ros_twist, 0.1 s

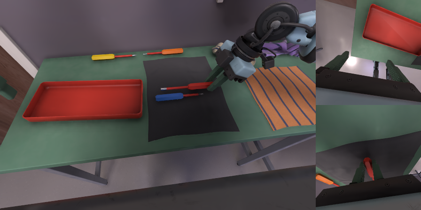R 505 -216 37, 2 39 -92, -100 0 -3, 22. L 415 311 174, 0 0 -100, 0 -100 0, 110. Base. Head -7 56. Camera 214 -9 380, 55 -7 -83, -12 -99 0

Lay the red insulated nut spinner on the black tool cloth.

right_twist: {linear: {x: 0.006, y: -0.002, z: -0.031}, angular: {x: 0.02, y: 0.11, z: 0.01}}
right_gripper: {position: 0.000}
left_twist: {linear: {x: 0.000, y: 0.000, z: 0.000}, angular: {x: 0.00, y: 0.00, z: 0.00}}
left_gripper: {position: 0.110}
cmd_vel: {linear: {x: 0.000, y: 0.000}, angular: {z: 0.00}}
head: {pan: 0.00, tilt: 0.00}
